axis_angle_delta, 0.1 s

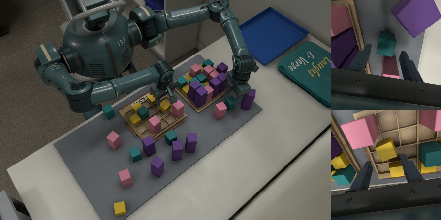R 341 127 109, -8 6 -99, 11 -99 -7, 57. L 483 391 97, 0 -1 -100, 98 -19 0, 57. Base. Camera 900 -227 1075, -45 29 -85, 53 85 1

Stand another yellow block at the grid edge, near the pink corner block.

right position: 0.1 0.0 -0.4; rotation: -0.29 -0.35 0.89 8.4
left position: 0.0 0.0 0.0
base: 0.0 0.0 0.0
